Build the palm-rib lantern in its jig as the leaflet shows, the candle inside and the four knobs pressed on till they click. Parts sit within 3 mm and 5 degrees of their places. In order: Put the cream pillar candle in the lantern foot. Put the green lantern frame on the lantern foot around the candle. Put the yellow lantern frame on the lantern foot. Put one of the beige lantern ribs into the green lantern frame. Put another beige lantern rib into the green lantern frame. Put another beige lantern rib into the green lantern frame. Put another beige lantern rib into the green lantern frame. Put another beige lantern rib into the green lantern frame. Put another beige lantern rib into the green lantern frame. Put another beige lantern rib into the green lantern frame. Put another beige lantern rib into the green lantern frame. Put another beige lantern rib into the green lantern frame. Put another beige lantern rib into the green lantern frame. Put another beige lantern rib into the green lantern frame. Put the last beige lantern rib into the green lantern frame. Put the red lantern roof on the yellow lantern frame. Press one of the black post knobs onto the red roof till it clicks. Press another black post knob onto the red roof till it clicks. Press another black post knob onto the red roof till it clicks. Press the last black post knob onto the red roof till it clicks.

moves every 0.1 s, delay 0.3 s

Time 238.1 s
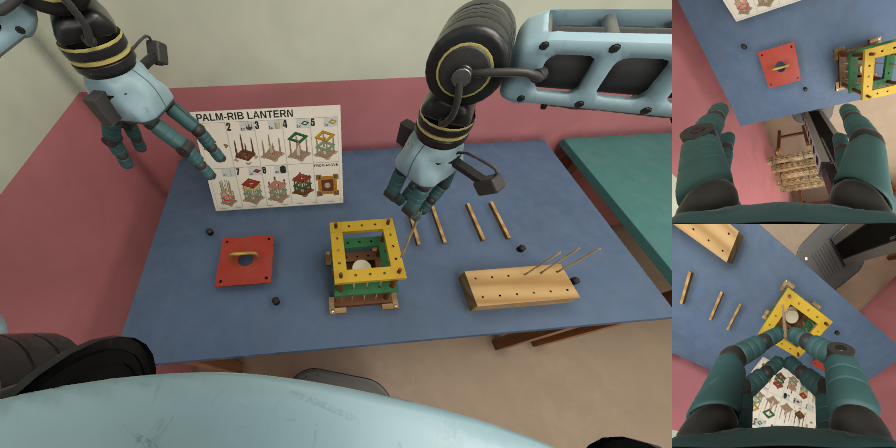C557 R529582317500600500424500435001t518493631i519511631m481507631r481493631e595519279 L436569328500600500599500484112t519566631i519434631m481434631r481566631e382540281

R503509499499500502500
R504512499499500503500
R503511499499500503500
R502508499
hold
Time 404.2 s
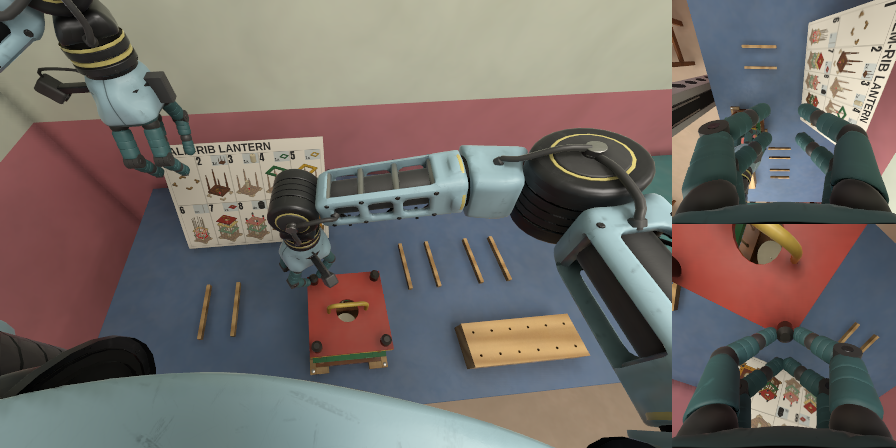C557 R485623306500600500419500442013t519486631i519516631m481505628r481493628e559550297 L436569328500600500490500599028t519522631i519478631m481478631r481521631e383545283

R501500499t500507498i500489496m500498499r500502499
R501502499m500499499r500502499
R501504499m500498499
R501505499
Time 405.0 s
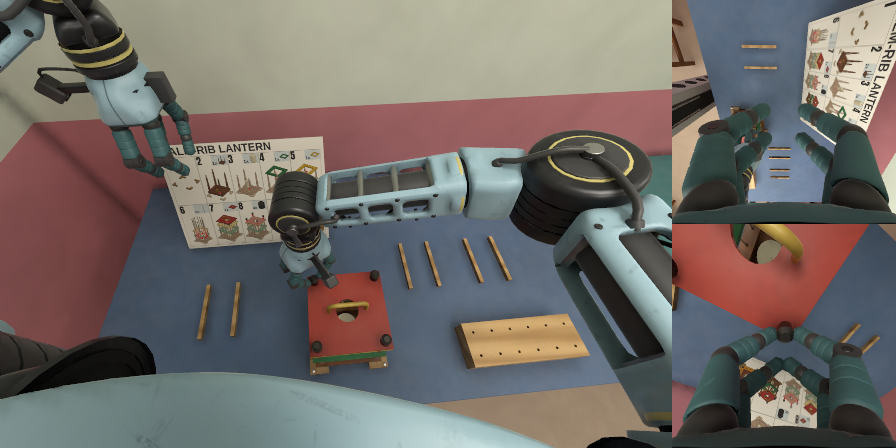C557 R485625306500600500419500442014t519486631i519516631m481506628r481492628e559551297 L436569328500600500490500599028t519522631i519478631m481478631r481521631e383545283

R501505499t500509496i500485494m500493496r500507497
R501499499t500509497m500493497
R501495499t500511496i500483493m500492496r500509496
R501493499t500513495i500480492m500489495r500511495
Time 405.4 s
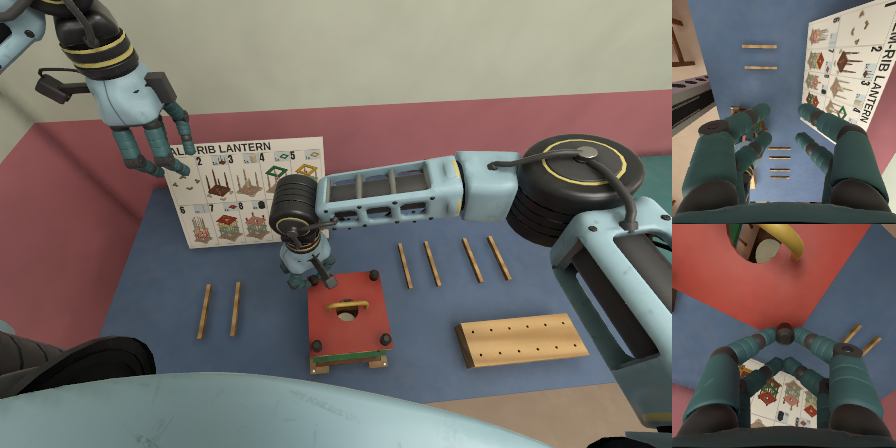C557 R485626307500600500419500442013t519487630i519516630m481506628r481492628e558552298 L436569328500600500490500599028t519522631i519478631m481478631r481521631e383545284

R501492499t500511496i500482493m500491496r500509496
Rm500492496r500508496
Rt500510496i500483493m500493496
Ri500485494m500494497r500506497
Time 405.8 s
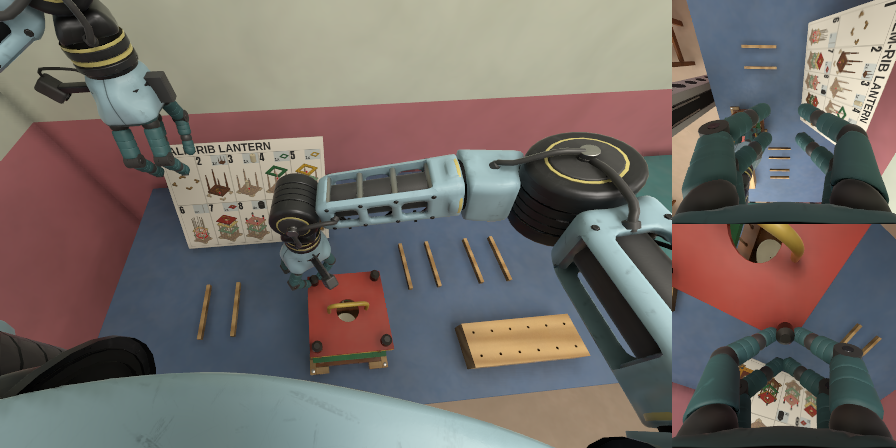C557 R485625306500600500419500442012t519487630i519516631m481505628r481493628e559551297 L436569328500600500490500599028t519522631i519478631m481478631r481521631e383545283

Rt500509497i500487495m500496498r500505498
Rr500504498
R500497499t499508497i500488496m500497499r500503499
R500499499i500489496m500498499r500502499
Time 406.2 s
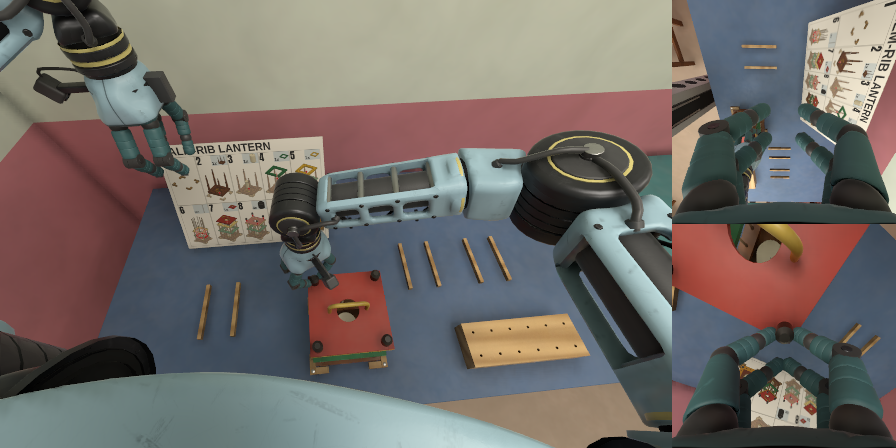C557 R485625306500600500419500442013t519486631i519515631m481505628r481493628e559551297 L436569328500600500490500599028t519522631i519478631m481478631r481521631e383545283

R500500499t500506498i500492497r500502499
R500500499t500502500i500497499m500499500r500501500
Rt501499500i500501500m500501500r500499500
Rt500497500i500503500m500503500r500497500
Rt500495500i500505500m500505500r500495500
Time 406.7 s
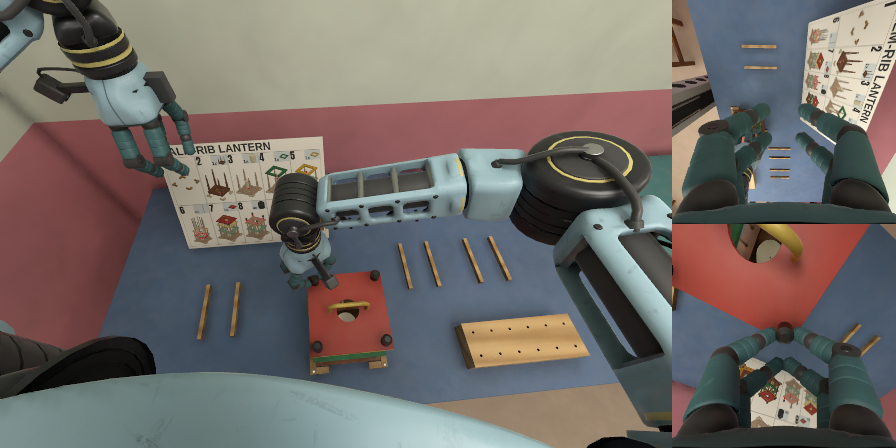C557 R485625306499600500419500442013t518486631i519516631m481506628r481493628e559551297 L436569328500600500490500599028t519522631i519478631m481478631r481521631e383545283

Rt500493499i500508499m500511501r500490501
Ri500504499m500512502r500490502
Rt500497500m500510502r500491502
Ri500499500m500507502
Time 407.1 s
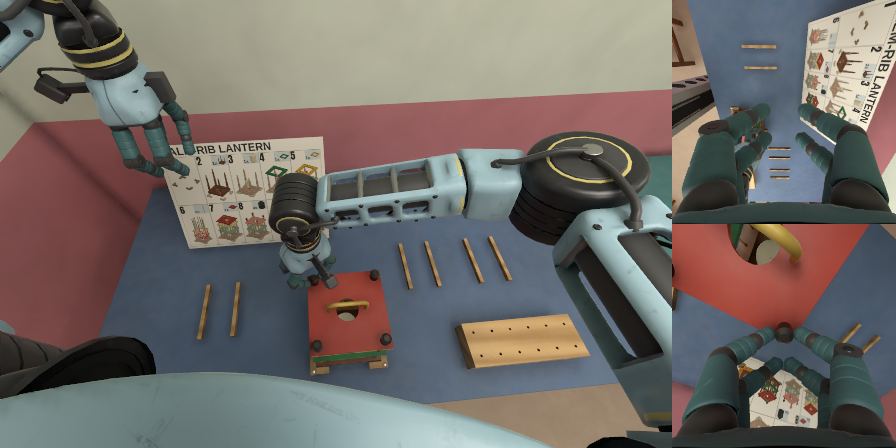C557 R485625306500600500419500442019t519483631i519519631m481508628r481490628e559551297 L436569328500600500490500599028t519522631i519478631m481478631r481521631e383545283

hold
Rr500498501
hold
hold
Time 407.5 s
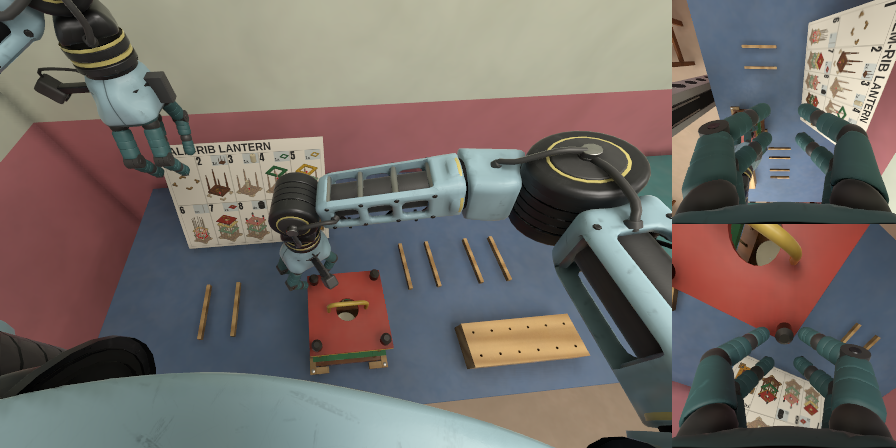C557 R485625306500600500419500442029t519478631i519523631m481519630r481480630e559551297 L436569328500600500490500599028t519522631i519478631m481478631r481521631e383545283

R501489499
R502479499t500495500i500506500m500506500r500494500
R507474499t500484500i500516500m500517500r500484500
R515475498
R528476497
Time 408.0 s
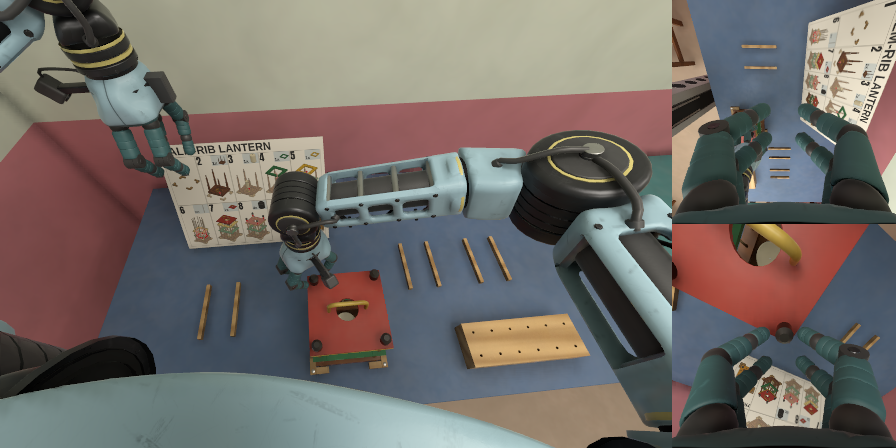C557 R485624306500600500419500442028t519478631i519522631m481521631r481478631e559551297 L436569328500600500490500599028t519522631i519478631m481478631r481521631e383545283

R540475497
R552475497
R560477496
R564480496e557483480
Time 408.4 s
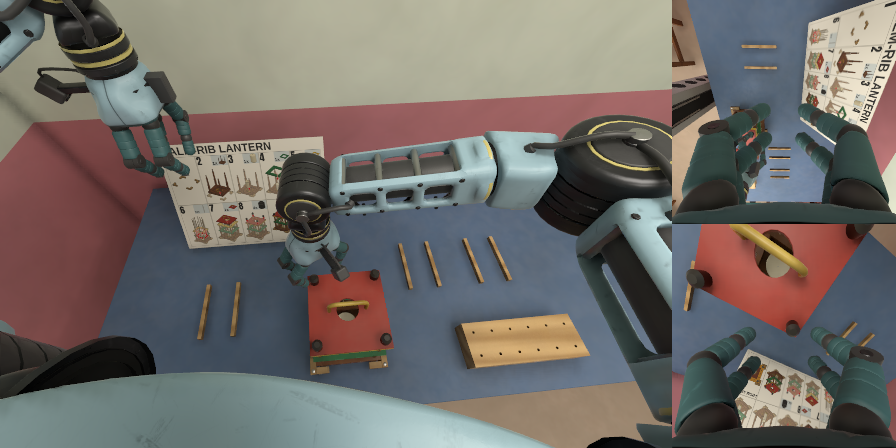C557 R490615306499600500419500442058t519463631i519536631m481537631r481464631e564546297 L436569328500600500490500599028t519522631i519478631m481478631r481521631e383545283

R566481496e557487475
R566481496e558488469
R566481495
R566481495
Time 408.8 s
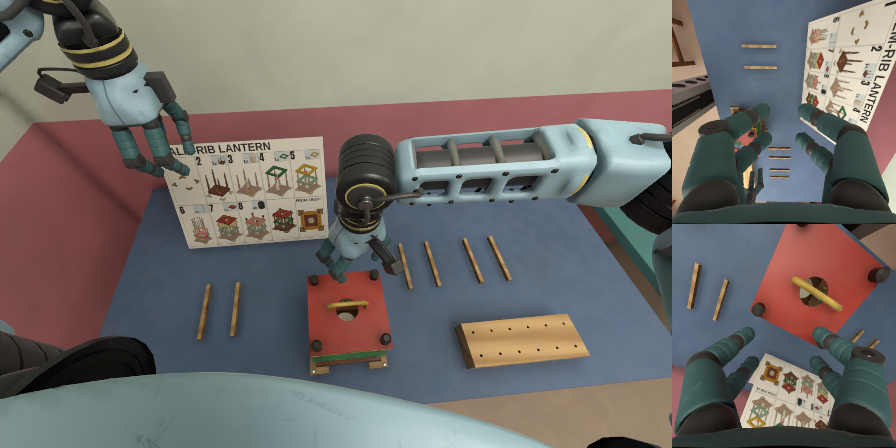C557 R509608306499600501419499442059t519462631i519538631m481538631r481463631e581542293 L436569328500600500490500599028t519522631i519478631m481478631r481521631e383545283

R566481495
R566481496
R565482496
R556485496
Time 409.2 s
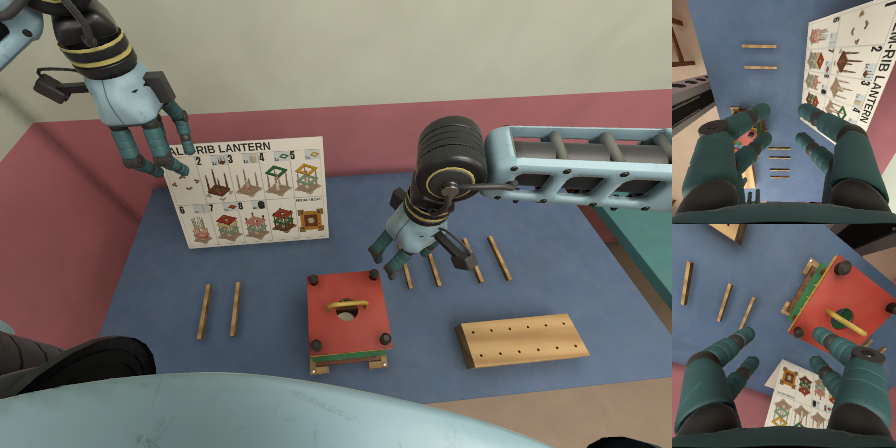C557 R530602305499600501419499442059t519462631i519538631m481538631r481463631e600538282 L436569328500600500490500599028t519522631i519478631m481478631r481521631e383545283

R544488497
R527492498
hold
hold
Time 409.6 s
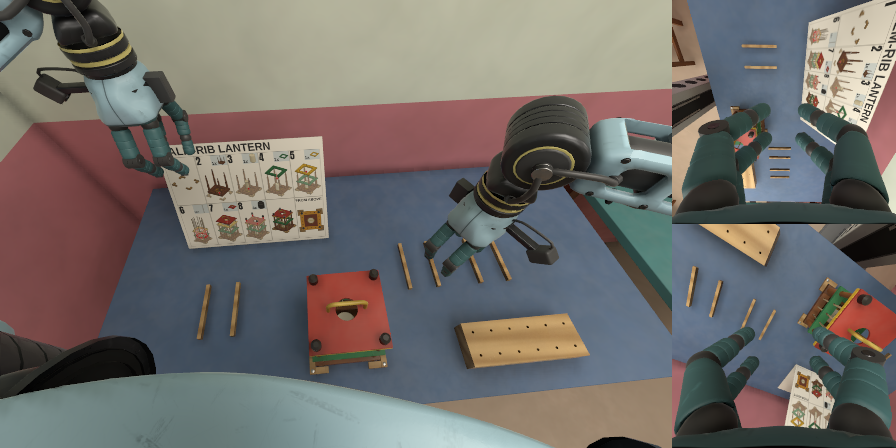C557 R549596304499600501419499442059t519462631i519538631m481538631r481463631e615538266 L436569328500600500490500599028t519522631i519478631m481478631r481521631e382545283

hold
hold
hold
hold
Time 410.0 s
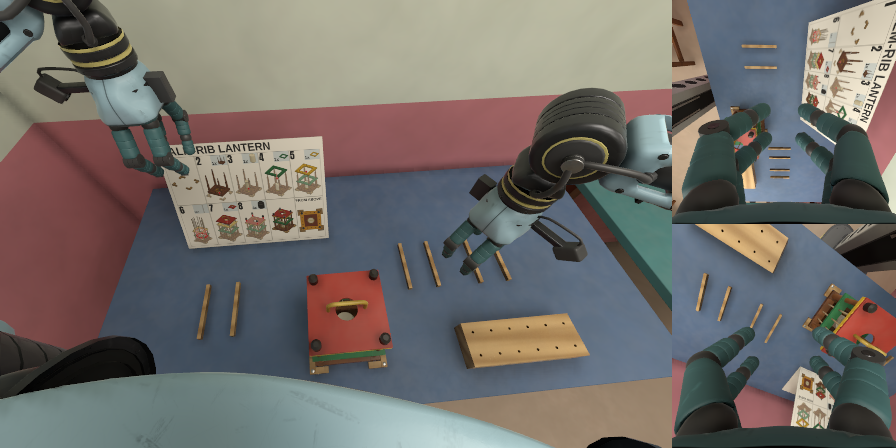C557 R554595304499600500419499442059t519462631i519538631m481538631r481463631e618538261 L436569328500600500490500599028t519522631i519478631m481478631r481521631e383545283

hold
hold
hold
hold
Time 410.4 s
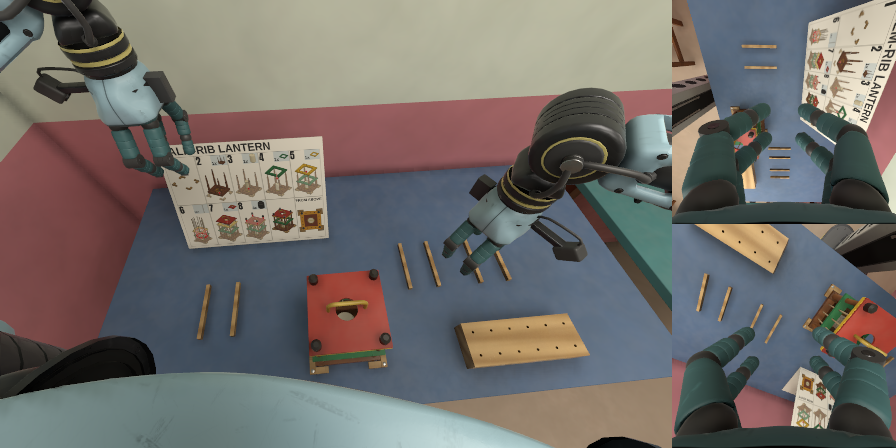C557 R554595304500600500419500442059t519462631i519538631m481538631r481463631e618538261 L436569328500600500490500599028t519522631i519478631m481478631r481521631e382545283

hold
hold
hold
hold
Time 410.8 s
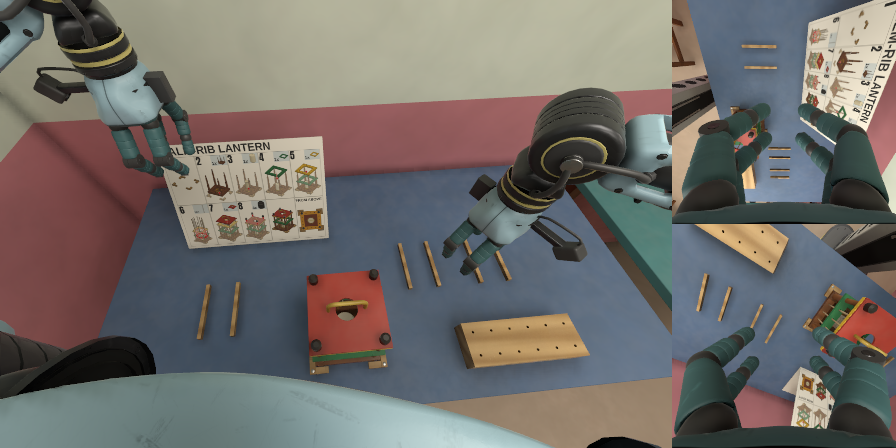C557 R554595304500600500419500442059t519462631i519538631m481538631r481463631e618538261 L436569328500600500490500599028t519522631i519478631m481478631r481521631e383545283

done
